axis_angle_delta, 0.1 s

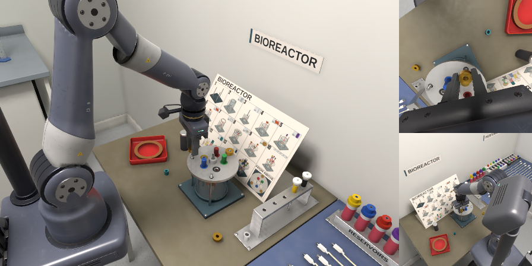R 420 84 180, -1 0 -100, 1 100 0, 26. Base. Camera 132 -557 772, 35 72 -60, 91 -42 2

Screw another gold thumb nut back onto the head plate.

position: 0.0 0.1 -0.4; rotation: -0.14 -0.08 -0.99 0.1; gripper: 0.0
base: 0.0 0.0 0.0
